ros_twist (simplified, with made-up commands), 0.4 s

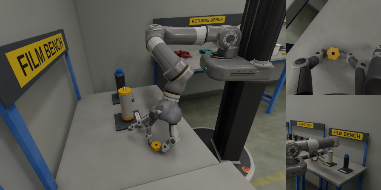R 434 491 26, 27 30 -92, 79 -61 4, 36, tips 0 -31 176, 30 122 160, 0 28 178, -30 122 160. Base. Camera 428 913 462, 10 -88 -47, -99 -9 -5

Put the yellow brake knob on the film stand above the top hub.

twist: {linear: {x: 0.000, y: 0.000, z: 0.000}, angular: {x: 0.00, y: 0.00, z: 0.00}}
gripper: {position: 0.018}
thumb: {thumb_x: 0.000, thumb_y: 0.019, thumb_z: -0.007}
index: {index_x: 0.000, index_y: -0.033, index_z: 0.027}
middle: {middle_x: 0.000, middle_y: -0.036, middle_z: -0.012}
ring: {ring_x: 0.000, ring_y: -0.033, ring_z: 0.027}
cmd_vel: {linear: {x: 0.000, y: 0.000}, angular: {z: 0.000}}
